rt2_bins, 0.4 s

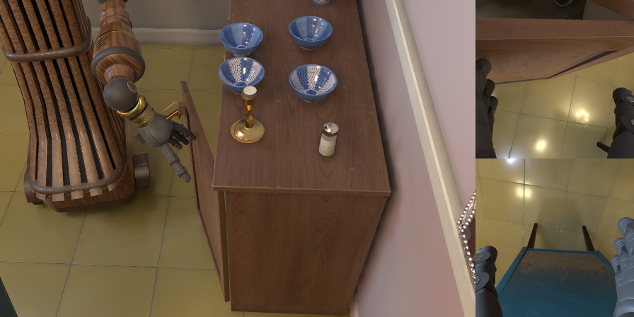R 578 -237 446, 0 0 -100, 0 100 0, 126, tips 0 -75 145, 23 74 147, 0 74 147, -23 74 147. L 448 365 258, 21 53 -82, 98 -7 20, 126, tips 0 76 145, 23 -75 147, 0 -74 146, -23 -74 147. Camera 1303 355 1236, -64 11 -76, 18 98 -1

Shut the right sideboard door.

0 128 128 128 128 128 128 0 128 128 128 128 128 128 128 128 128 128 128 128 106 159 124 138 133 111 0 128 128 128 128 129 128 128 128 128 128 128 128
